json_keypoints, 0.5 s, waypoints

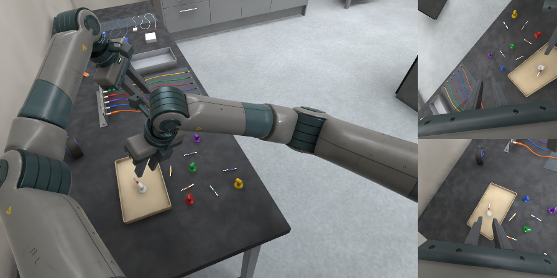R 595 247 138, 27 33 -90, 37 -90 -22, 30. L 794 190 227, 16 -37 -92, -79 51 -34, 26. Camera 143 203 682, 65 -20 -73, -35 -94 -5
{"right": {"points": [562.1, 206.7, 246.1, 585.5, 269.2, 143.3, 603.9, 224.2, 132.2]}, "left": {"points": [775.2, 233.6, 337.4, 776.0, 201.6, 219.5, 812.2, 178.0, 235.1]}}

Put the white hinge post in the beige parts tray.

{"right": {"points": [562.0, 205.2, 246.0, 585.1, 267.7, 143.2, 603.5, 222.7, 132.0]}, "left": {"points": [775.0, 233.2, 337.6, 775.9, 201.3, 219.6, 812.0, 177.8, 235.2]}}
